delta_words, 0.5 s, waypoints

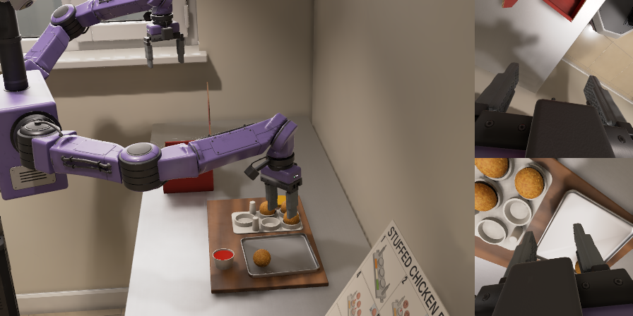R 89 780 1432, 3 100 3, 71 0 -70, 53. L -247 553 2022, 0 100 0, -89 0 -45, 94. Base. Camera 880, -1 41 91, 100 3 0

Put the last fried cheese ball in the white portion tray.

R left 55 down 17 near 125 tipnear 1 cw 18 tipleft 2 L right 0 B500500500
